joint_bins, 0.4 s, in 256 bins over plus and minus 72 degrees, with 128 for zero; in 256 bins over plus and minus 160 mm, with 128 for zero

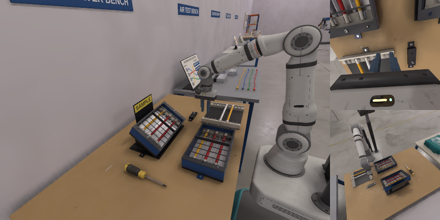R joints 3 4 113 0 64 87, 471 -19 102, -2 1 -100, 100 0 -2, 22. Torso joints 345. Base. Camera 186 752 532, 53 -71 -46, -82 -56 -8

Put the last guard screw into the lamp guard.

133 138 117 128 129 74 50 128 128 128 128
